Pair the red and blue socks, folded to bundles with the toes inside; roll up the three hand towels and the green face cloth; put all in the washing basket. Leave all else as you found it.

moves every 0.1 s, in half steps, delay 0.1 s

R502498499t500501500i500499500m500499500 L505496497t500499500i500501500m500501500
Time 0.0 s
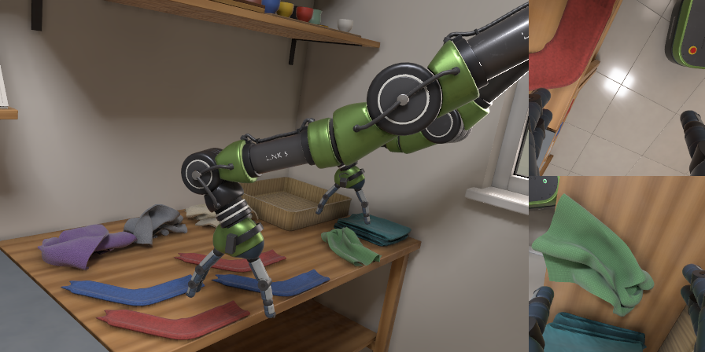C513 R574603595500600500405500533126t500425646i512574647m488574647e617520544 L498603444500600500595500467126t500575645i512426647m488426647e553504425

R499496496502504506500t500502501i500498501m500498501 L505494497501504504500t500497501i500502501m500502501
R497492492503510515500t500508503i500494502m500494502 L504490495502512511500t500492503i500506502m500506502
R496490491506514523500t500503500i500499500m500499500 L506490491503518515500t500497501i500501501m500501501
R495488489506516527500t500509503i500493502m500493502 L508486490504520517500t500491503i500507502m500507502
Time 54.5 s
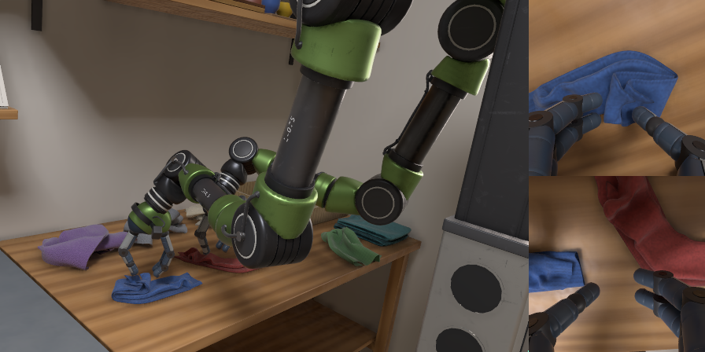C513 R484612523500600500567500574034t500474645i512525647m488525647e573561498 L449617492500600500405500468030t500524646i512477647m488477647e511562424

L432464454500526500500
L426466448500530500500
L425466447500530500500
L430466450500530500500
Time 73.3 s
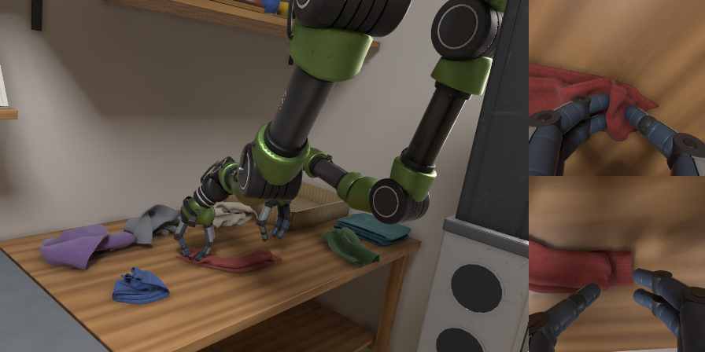C513 R520612559500600500567500574032t500475645i512524647m488524647e584563504 L469626542500600500401500514013t500516646i512485646m488486646e509546459

L506506494t500498499i500502500m500501500
L506506494t500488495i500507497m500507497
L506504494t500480490i500513494m500514494
L506504494t500476486i500517492m500518492
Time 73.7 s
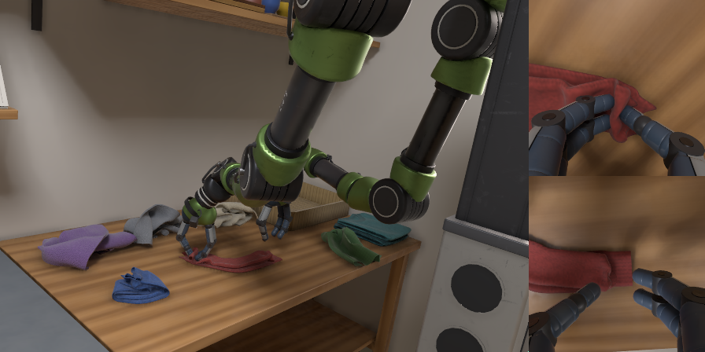C513 R520612559500600500567500574032t500475645i512524647m488524647e584563504 L470627542500600500401500514001t500508644i512490645m488491645e509547459

Lt500480489
L503504495t500481489
Li500514494
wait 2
L500504496
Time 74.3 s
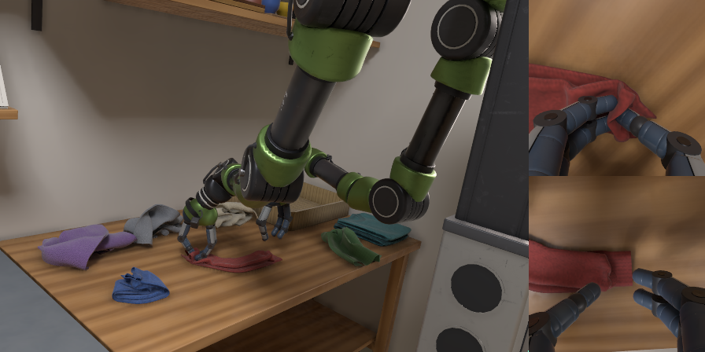C513 R520612559500600500567500574032t500475645i512524647m488524647e584563504 L471627542500600500401500514000t500506643i512492644m488492644e509547458

L503500495
L506488494500498500500
L512476493500496500500
L519464493500494500500
L523460493500492500500
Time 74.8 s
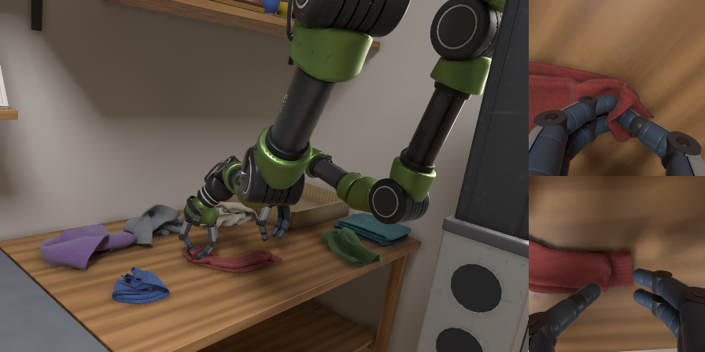C513 R519612559500600500567500574032t500475645i512524647m488524647e584563504 L472625541500600500401500513000t500506643i512492644m488492644e510548457

L530462493498486499500
L536466492498478499500
L545466493500474500500
L544470495500474500500
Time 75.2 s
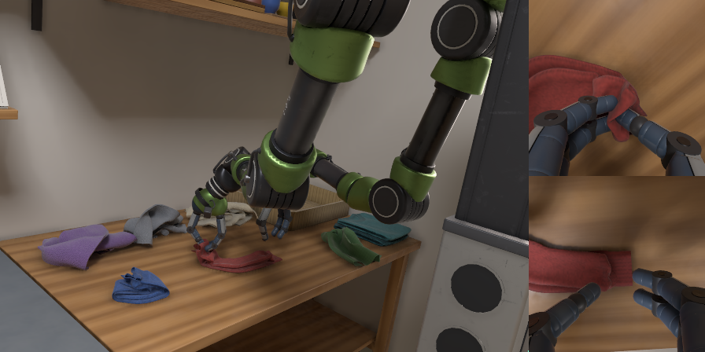C513 R520612559500600500567500574032t500475645i512524647m488524647e584563504 L477618540500600500400500503000t500506643i512492644m488492644e512549456

L532480494500482500500
hold
hold
hold
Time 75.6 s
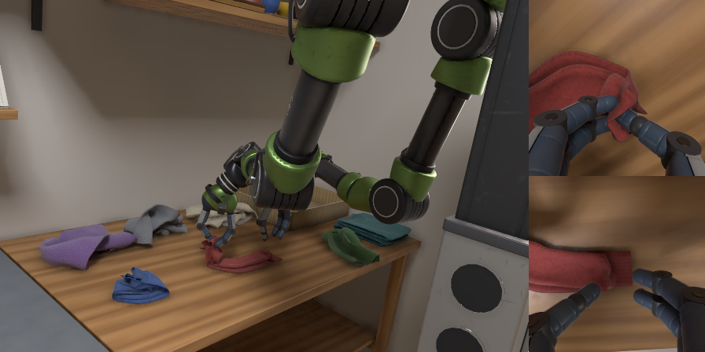C513 R520612559500600500567500574032t500475645i512524647m488524647e584563504 L483615540500600500400500494000t500506643i512492644m488492644e515549456

hold
hold
hold
hold
hold
L499498497
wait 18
R518498516 L518502502500490500500
R536498537 L537506505500482500500
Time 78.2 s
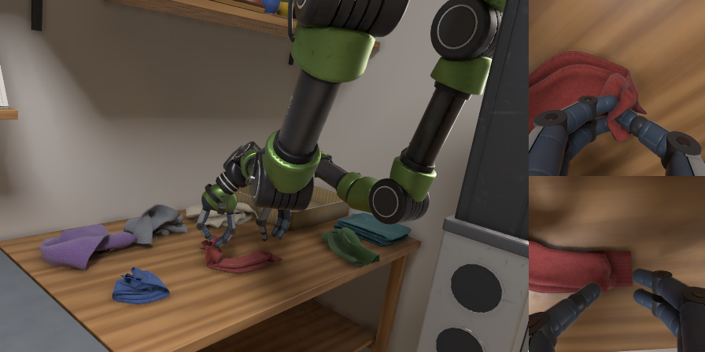C513 R520612559500600500567500574032t500475645i512524647m488524647e584563504 L483615540500600500400500493000t500506642i512492644m488492644e515549456

R547498549 L551508509500476500500
R549500550t500497500i500503500m500503500 L553512510500474500500
R541498543 L550516511500476500500
R533498533t500496500i500504500m500504500 L546522510500480500500
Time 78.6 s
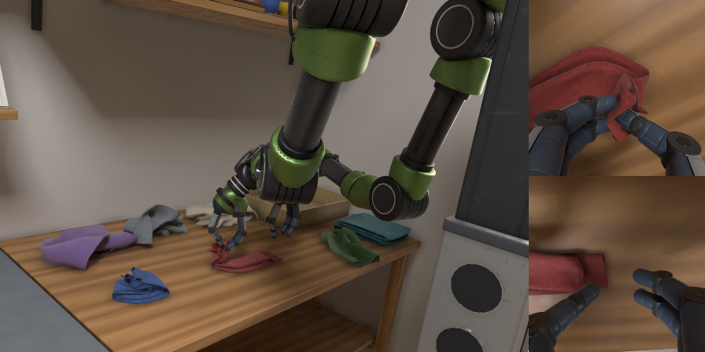C513 R527612568500600500567500574034t500474645i512525647m488525647e584562506 L491617542500600500402500479000t500506642i512492644m488492644e517547460

R526498526t500496500i500504500m500505500 L544526509500482500500
R520498520 L541526510501484498500
R513498513 L529518507501488498500
L515508502
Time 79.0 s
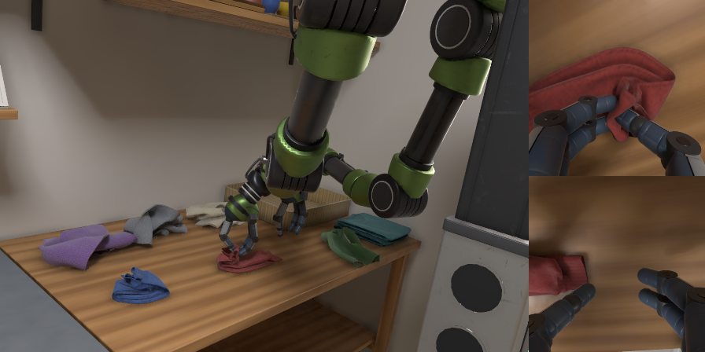C513 R532612572500600500567500574043t500469645i512530647m488530647e585562509 L498622544500600500405500469000t500506642i512492644m488492644e520542466

hold
hold
hold
Li500515493
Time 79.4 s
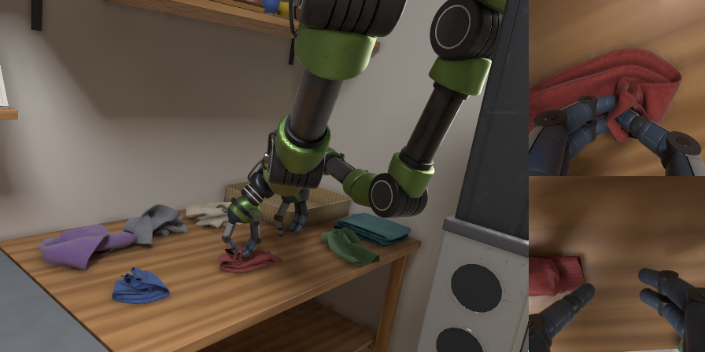C513 R532612573500600500567500574044t500469645i512530647m488530647e585561510 L499622545500600500405500467000t500506642i512492644m488492644e520541468

hold
Lt500483491i500513494m500514494
Lt500487494i500510496m500511496
L502498497t500488494i500509496m500510496
L504498498t500492496i500507497m500507497
Lt500501500i500499500m500500499
L504496498t500508503i500495502m500495502
L504496498t500510503i500493502m500493502
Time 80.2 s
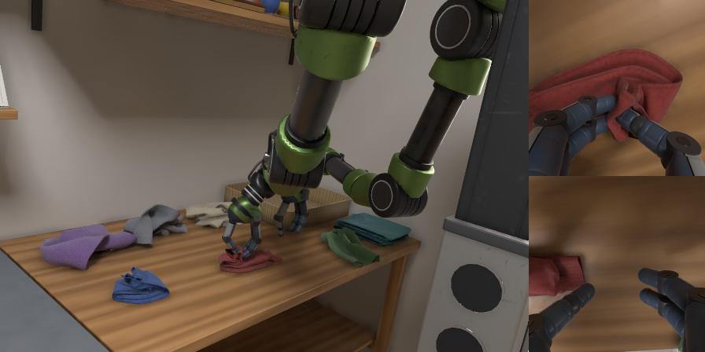C513 R532612573500600500567500574044t500469645i512530647m488530647e585561510 L500623545500600500405500467000t500507643i512491645m488491645e520541468

L506496499t500512503i500492502m500491502
Lt500506501i500496501m500495501
L504498498t500505500i500496500m500495500
L504498498t500502500m500498500
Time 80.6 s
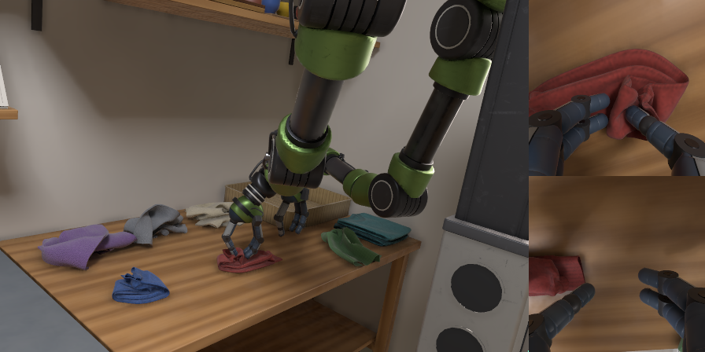C513 R532612573500600500567500574044t500469645i512530647m488530647e585561510 L500622545500600500405500467018t500518646i512484647m488483647e521540468

L504496498t500504500i500496500m500496500
L504492498t500502500i500497500
L501480498t500503500i500496500m500496500
L499468497
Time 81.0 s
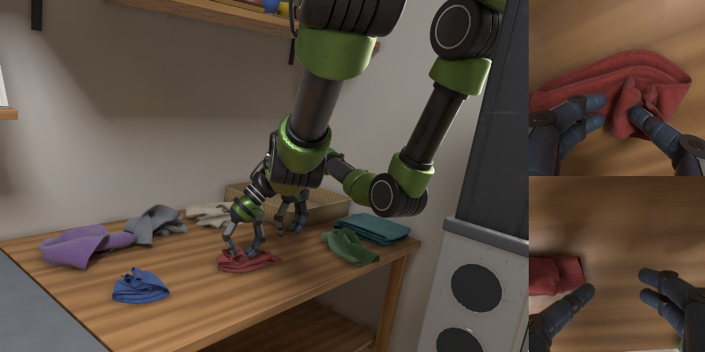C513 R532612573500600500567500574044t500469645i512530647m488530647e585561510 L501622545500600500405500467023t500521646i512481647m488480647e521541468

R500498496 L497458493t500503500i500497500m500497500
R499498494 L492454490
R495500490 L476456475500504500500
R490500486 L458460459499508502500
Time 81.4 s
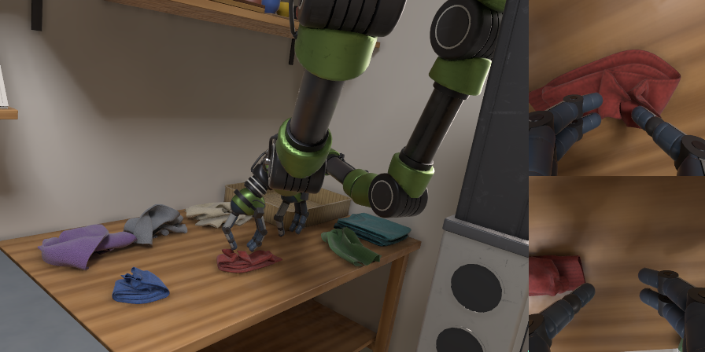C513 R532612573500600500567500574044t500469645i512530647m488530647e585561509 L501616545500600500405501467030t500524646i512477647m488477647e521543465

R487500482 L441464443499510502500
R486500481 L434466436500512500500
R484502480 L430470434500512500500
R483502478 L432472433500512500500t500502500i500497500m500498500
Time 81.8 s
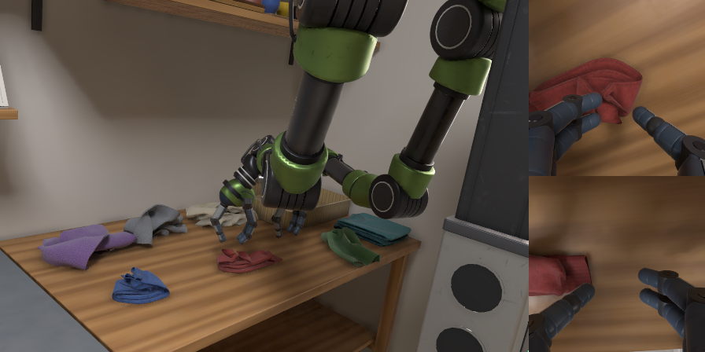C513 R530613571500600500567500574044t500469645i512530647m488530647e585562508 L492609537500600500404500472031t500525646i512477647m488476647e518550455

R478504472 L433478434499504502500t500506500i500494500m500494500
R473504468 L433486431499496502500t500502500i500498500m500498500
R469506463 L434494429499492502500t500509500i500491500m500491500
R468506461 L435498427500490500500t500502500i500498500m500498500
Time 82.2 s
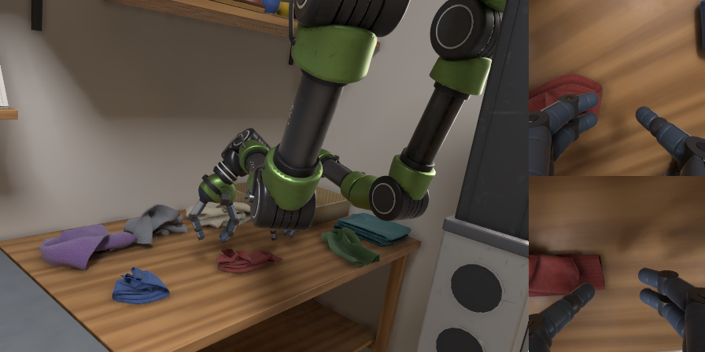C513 R526614567500600500567500574044t500469645i512530647m488530647e584562506 L480605526500600500403500476039t500529646i512473647m488472647e515555445

R466506460 L435500427500488500500t500510500i500490500m500490500
R466504460 L438498430500488500500t500510500i500490500m500490500
R476504471 L454498449
Lm500495499
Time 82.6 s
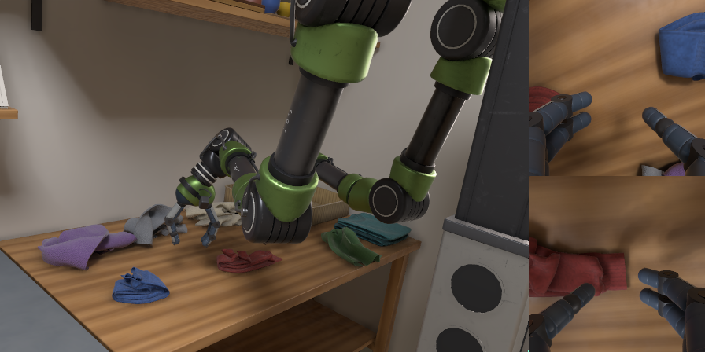C513 R521615560500600500567500574044t500469645i512530647m488530647e584563504 L468605514500600500405500469056t500537646i512464647m488464647e512559437

R497500493
hold
hold
R503510502t500501500i500498500m500498500
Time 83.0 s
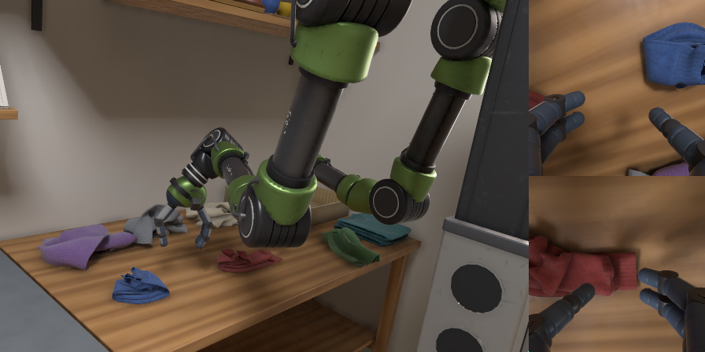C513 R519615558500600500567500574044t500469645i512530647m488530647e584563503 L465605510500600500405500468065t500542646i512460647m488459646e512559435

R507522504t500507499i500493499m500494499
R508530505t500505501i500494500m500495500
R508530505t500504501i500495500m500495500
R508528503t500504499i500496499m500496499
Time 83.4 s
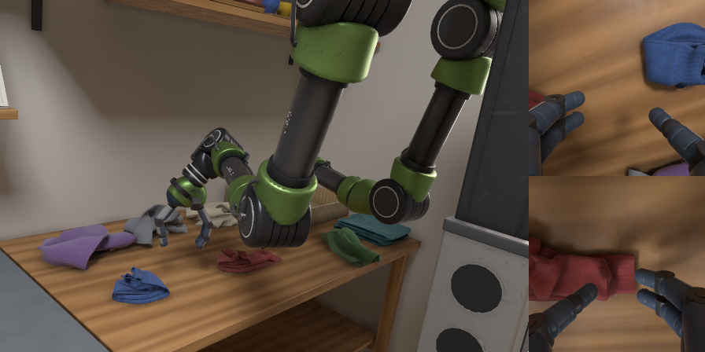C513 R519618559500600500567500574037t500472645i512526647m488527646e584563503 L465605510500600500405500468065t500542646i512460647m488459646e512559435

R506524502t500513496i500489497m500490498
R503524499t500501500i500499500m500499500
R501520498i500502501
R499514497
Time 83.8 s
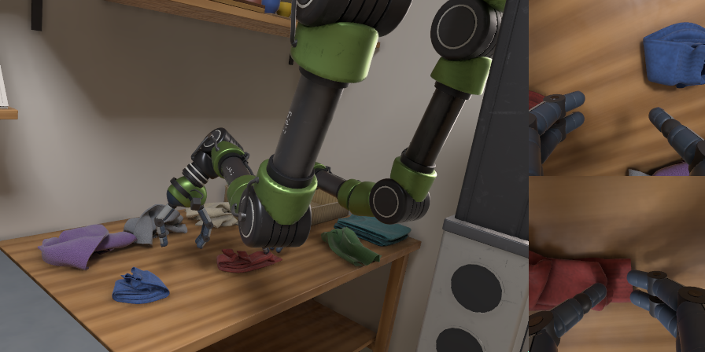C513 R521623560500600500567500574020t500481644i512518645m488520645e584563504 L465605510500600500405500468065t500542646i512460647m488459646e512559435

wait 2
Ri500501500
Rt500499500
hold
R501500498t500498500
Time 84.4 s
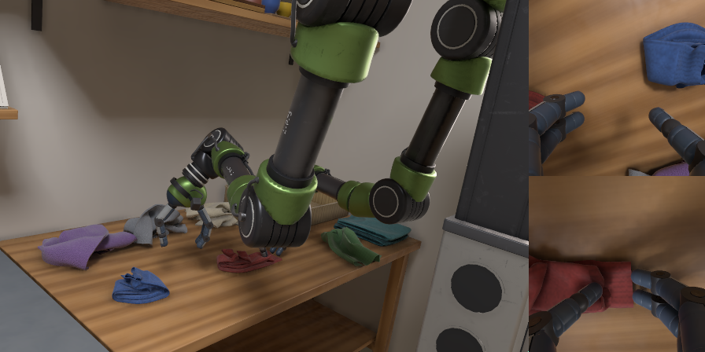C513 R521625560500600500567500574029t500477645i512523647m488523646e584563504 L465605510500600500405500468065t500542646i512460647m488459646e512559435

R501502498
R501504498
R501506498
R501506498
hold
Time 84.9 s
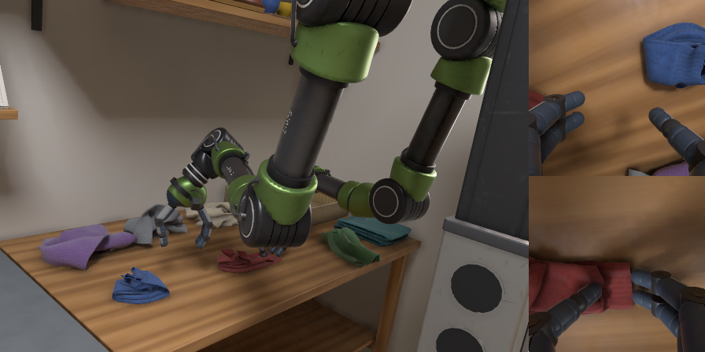C513 R521626560500600500567500574030t500476645i512523647m488523646e584563504 L465605510500600500405500468065t500542646i512460647m488459646e512559435

hold
Rt500498501
R499504497t500500501i500498500m500499500
Rt500505499i500495499m500496499
R499504494t500500501i500499500m500499500
R499504494t500507498i500494498m500494499
R499504494t500501501i500497500m500498501
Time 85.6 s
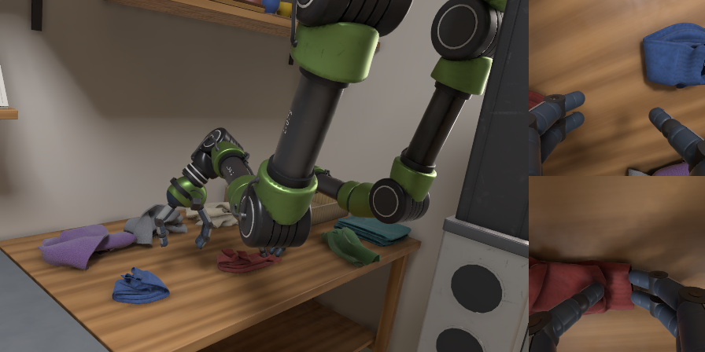C513 R520626559500600500567500574025t500478645i512520646m488521646e584563504 L465605510500600500405500468065t500542646i512460647m488459646e512559435

R499504494t500503500i500497500m500498500
R499502494t500509497i500493498m500493498
R497504493t500500501i500501500m500499500
Rt500503499i500496499m500496499
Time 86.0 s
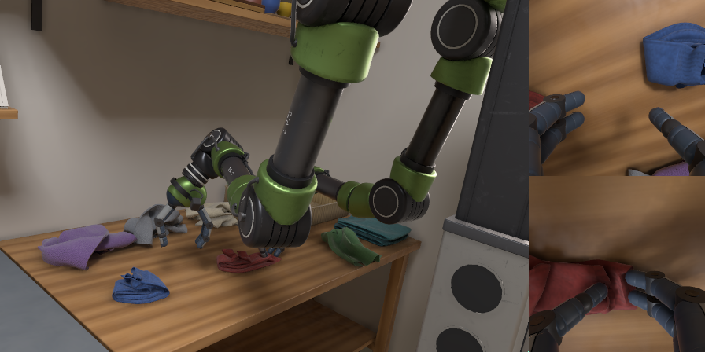C513 R520626559500600500567500574016t500483644i512516646m488518646e584563504 L465605510500600500405500468065t500542646i512460647m488459646e512559435

R497500493t500497503i500500502m500500502
Rt500499502i500498501m500497501
R497502493t500499503i500498501m500497501
R497502493t500501502i500496500m500495500
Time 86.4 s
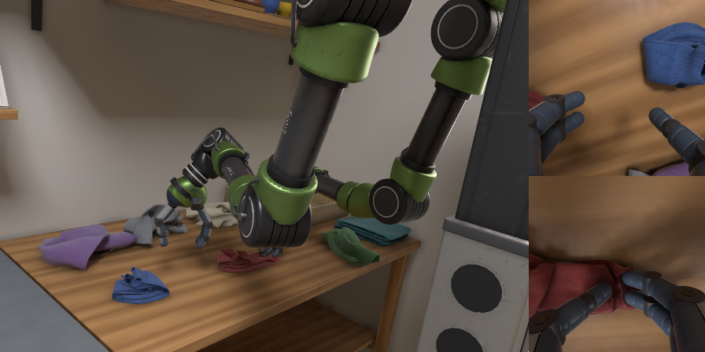C513 R519626558500600500567500574011t500486644i512514646m488515647e584563503 L465605510500600500405500468065t500542646i512460647m488459646e512559435

R497502493t500501501i500496500
R497504493t500502501i500495500m500495500
Rt500502501i500495500m500495500
R499504494t500502501i500495500m500495500
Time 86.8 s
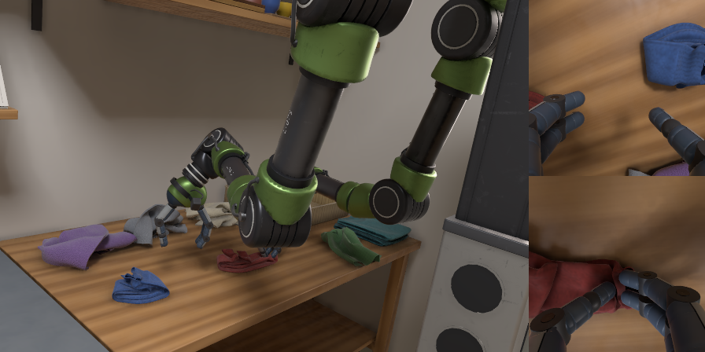C513 R519626558500600500567500574003t500490644i512510646m488510647e584563503 L465605510500600500405500468065t500542646i512460647m488459646e512559435

Rt500502501i500495500m500494500
Rt500503501i500495500m500494500
Rt500503501i500494500m500493500
Rt500499500i500495499m500495498
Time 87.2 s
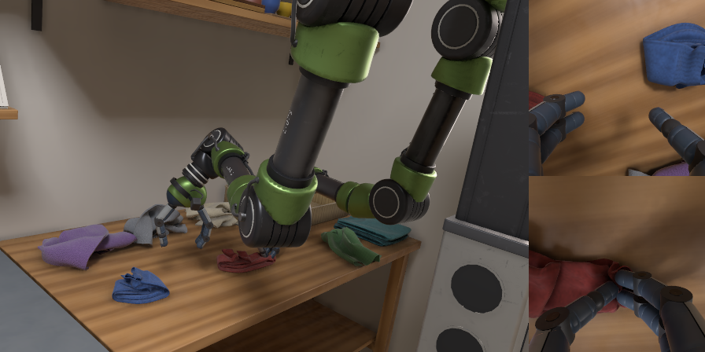C513 R518626557500600500567500574000t500493645i512507647m488506648e584563503 L465605510500600500405500468065t500542646i512460647m488459646e512559435

R501506498t500511495i500488495m500488494
Rt500521489i500481490m500480490
Rt500526484i500477487m500476487
hold
Rt500524485
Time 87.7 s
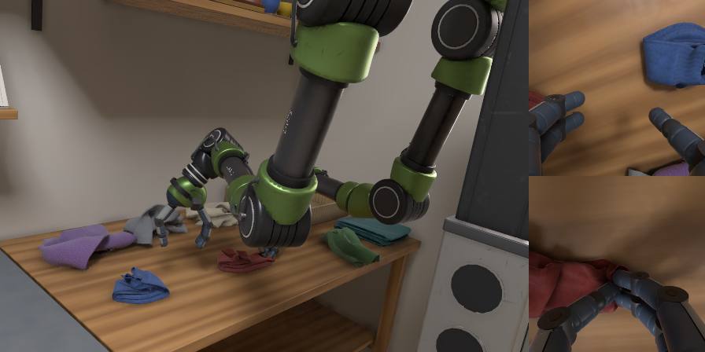C513 R518626557500600500567500574000t500495644i512504647m488504648e584563503 L465605510500600500405500468065t500542646i512460647m488459646e512559435

hold
R502500497
R499488494502500497500
R495476492507500493500
R489464488510502492500
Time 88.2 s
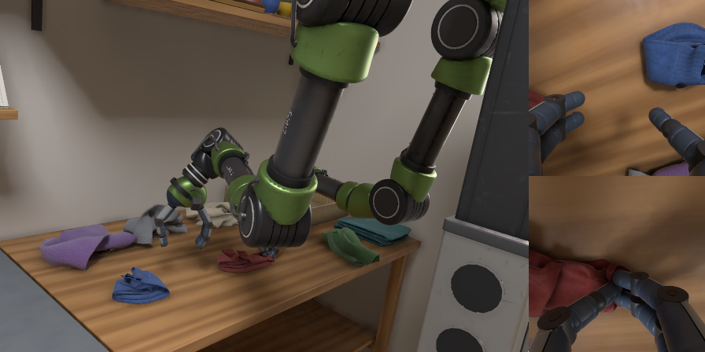C513 R518625557501600501567499574000t500495644i512504647m488504647e584563503 L465605510500600500405500468065t500542646i512460647m488459646e512559435

R485458483511502490500
R476454475514504490500
R466454468515506488500
R458456461515508488500
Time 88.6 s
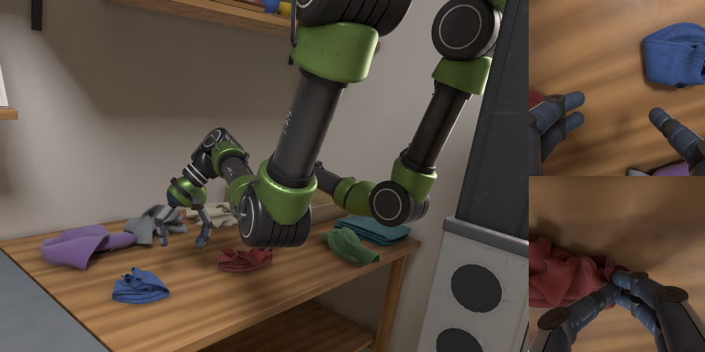C513 R515618554507599508568490573000t500495644i512504647m488503647e583563501 L465605510500600500405500468065t500542646i512460647m488459646e512559435

R455458462515508488500
R469470471
hold
hold
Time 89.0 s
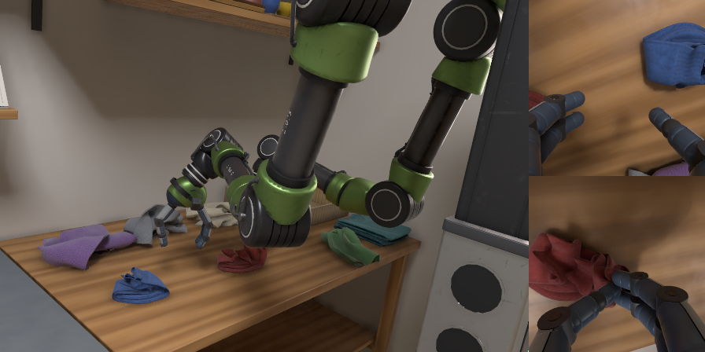C513 R508612549514598515570480569000t500495644i512504647m488503647e581563499 L465605510500600500405500468065t500542646i512460647m488459646e512559435

R499498497
hold
hold
hold
hold
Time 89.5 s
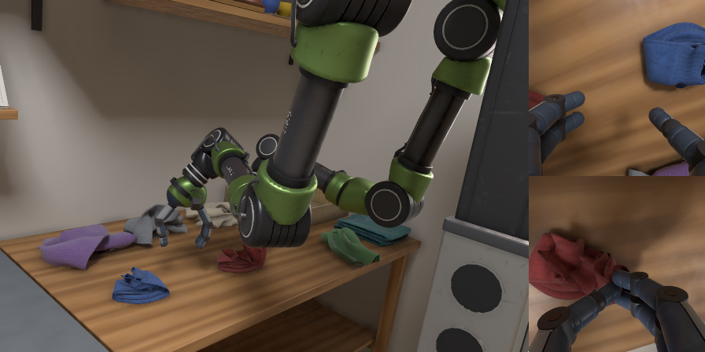C513 R508612548514598515570480569000t500495644i512504647m488503647e581563499 L465605510500600500405500468065t500542646i512460647m488459646e512559435

R512506508495498504500 L507500507505500496500t500498499i500502499m500502500
R521512516489496510500 L515500517510498492500t500493499i500505499m500505500
R526518522486494515500 L522498526512498489500t500499500i500501500m500501500
R527520524483494515500 L525498528515500488500t500491499i500507500m500507500
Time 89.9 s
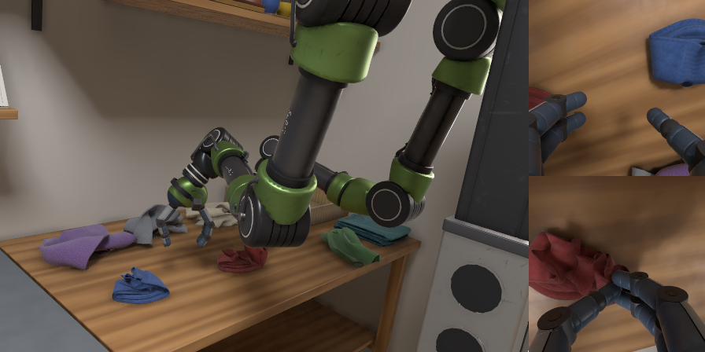C513 R510613550510599511569485571000t500495644i512504647m488503647e581563500 L467605512503600503405504468059t500538645i512462646m488462646e512559435

R527520524484494514500 L527500529515500488500t500498500i500503500m500503500
R525518523484494514500 L527500529515500488500t500495500i500504500m500504500
R523518517486496515500 L528502534513500487500t500488498i500509499m500510499
R519518515487498513500 L530506538512500489500t500496500i500504500m500505500
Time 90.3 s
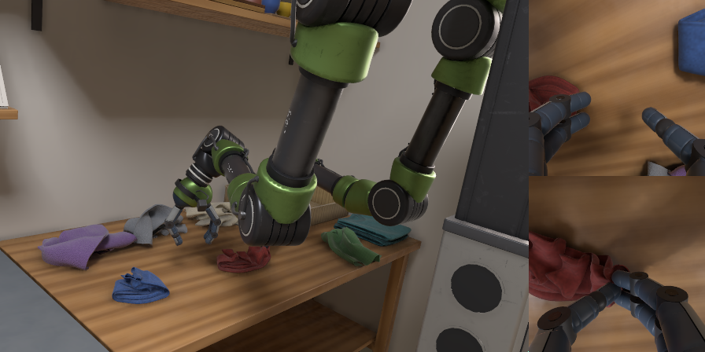C513 R514617554503600503568496574000t500495644i512504647m488503647e583563502 L471606517509599510406512468052t500534645i512466646m488465646e512559436

R517518511488500511500 L534508543512500489500t500496500i500504500
R514516511488500511500 L536510544511500490500t500494499i500506499m500506499
R515516510488500511500 L536510544511500490500t500500501i500501500m500501500
R515518510486500510500 L536510544511500490500t500496500i500503500m500504500
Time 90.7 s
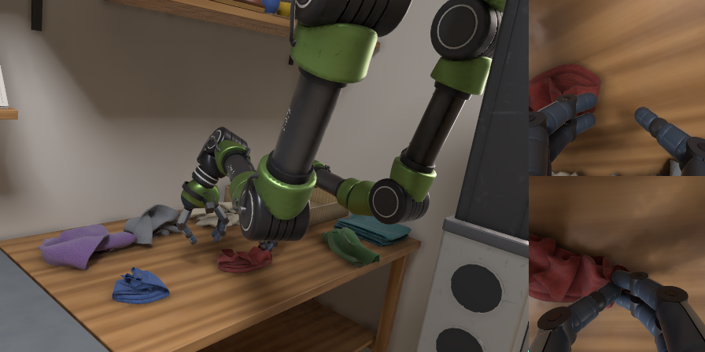C513 R517620556494600494567509574000t500496644i512504647m488503647e584563503 L477607526516597518407521469035t500525644i512473646m488473646e512558439

R513518509488500511500 L537508545512500489500t500501501i500500501m500500501
R512516510488500511500t500523486 L537508543511500490500t500494499i500504500m500504500
R510510506 L525506528509500494500t500502500i500501500m500501500
R505504503495500504500 L513502513i500501500
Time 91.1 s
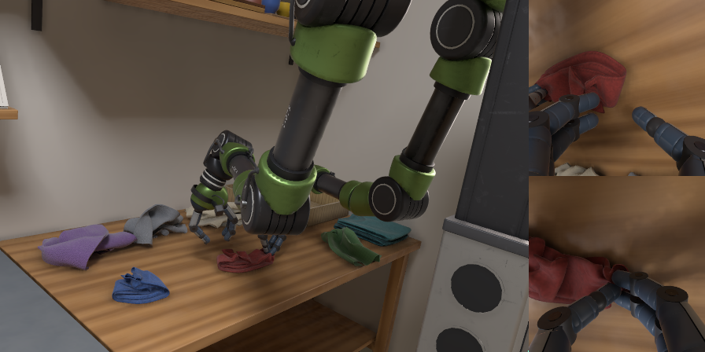C513 R519623558487598486566519573000t500496644i512504647m488503647e584562506 L484609534522595524409528471031t500523645i512475646m488475646e512556442

Lt500503501
L501498498
hold
hold
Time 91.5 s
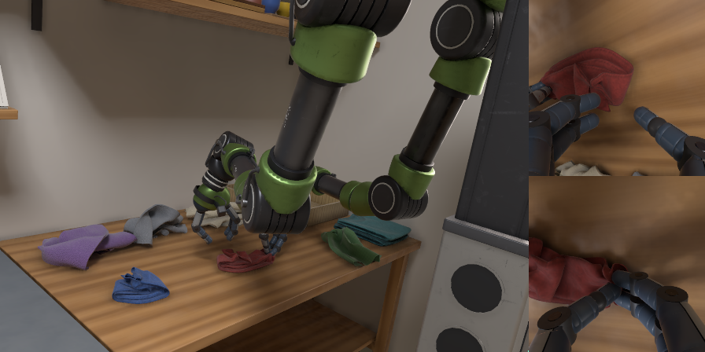C513 R519624559486598485566520573000t500496644i512504647m488503647e584562507 L485609535523594525409529471034t500526645i512475646m488475646e512556443

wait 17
L506508509494510501500
L512516522487522501500t500499500
L519524533483530501500t500499500
L520526536482532503500t500500499
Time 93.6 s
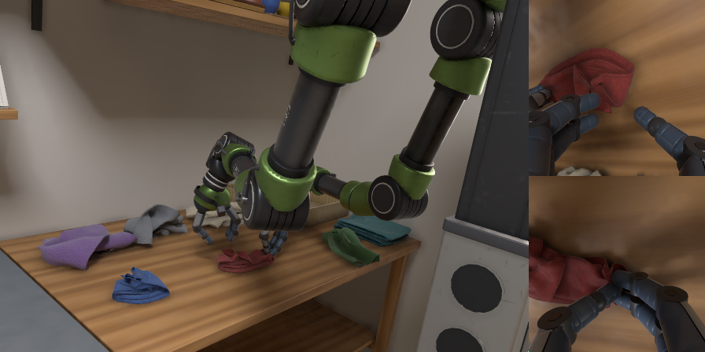C513 R519624559486598485566520573000t500496644i512504647m488503647e584562507 L485610536523595523408529474034t500526646i512475646m488475646e512555446

L518526535482532503500t500501500
L517524530483532504500
R500498496 L511522519489522502500
L508520510494512501500
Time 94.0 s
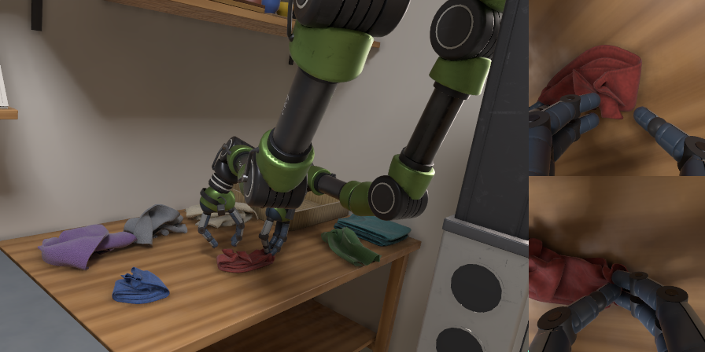C513 R519624559486598485566520573000t500496644i512504647m488503647e584562507 L489616543525597505404525491034t500526645i512475646m488475646e511548457

L505520503
L502518501
L501518498
L501518498
